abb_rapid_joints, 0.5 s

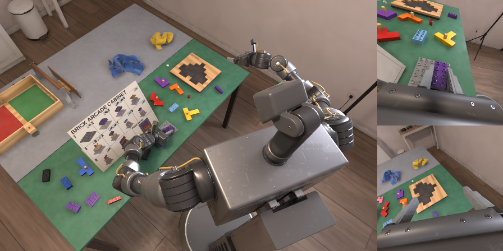R joints 42 36 -34 84 -34 -41 -115, 742 -320 285, 81 12 -57, 14 -99 0, 110. L joints 27 28 -48 61 -35 10 -160, 560 158 33, 41 -74 -53, -88 -48 0, 30. Torso joints 866. Base. Camera -110 324 1297, 45 -20 -87, -35 -94 3
T_ROB_R: MoveAbsJ [41.8,35.8,-33.7,83.8,-33.9,-40.6,-114.9], vmax, fine, tool0;
T_ROB_R: g_MoveTo 110.0;
T_ROB_L: MoveAbsJ [27.1,28.1,-47.6,61.2,-34.9,10.3,-159.7], vmax, fine, tool0;
T_ROB_L: g_MoveTo 30.5;
Set_torso [866.2];
Set_base [0.0,0.0,0.0];

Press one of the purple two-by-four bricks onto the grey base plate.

T_ROB_R: MoveAbsJ [42.2,35.4,-33.9,82.8,-34.0,-40.5,-115.2], vmax, fine, tool0;
T_ROB_L: MoveAbsJ [29.1,27.2,-51.6,56.8,-33.5,12.2,-159.0], vmax, fine, tool0;
T_ROB_L: g_MoveTo 0.1;
Set_torso [864.8];
